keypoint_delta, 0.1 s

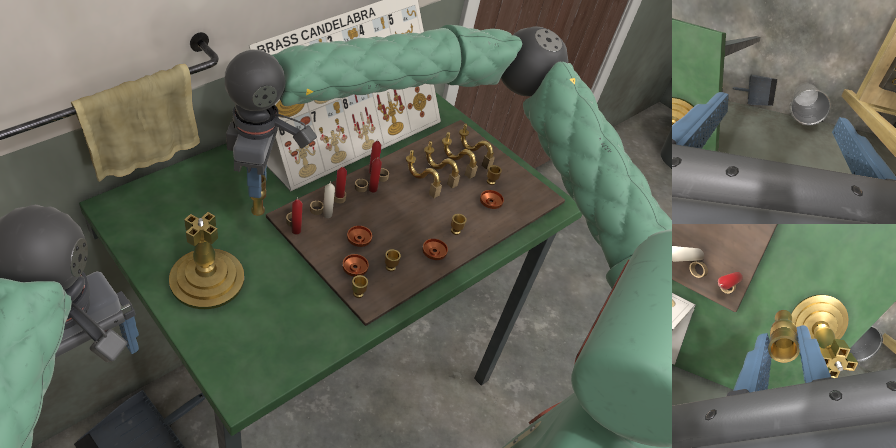R -76 812 831, 0 100 0, -15 0 -99, 28. L -246 719 415, 0 100 0, -79 0 -62, 110. Base. Camera 1019, 5 74 68, 100 -7 0

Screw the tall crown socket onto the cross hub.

R456471480497500495502500504 L500500499 B500500500
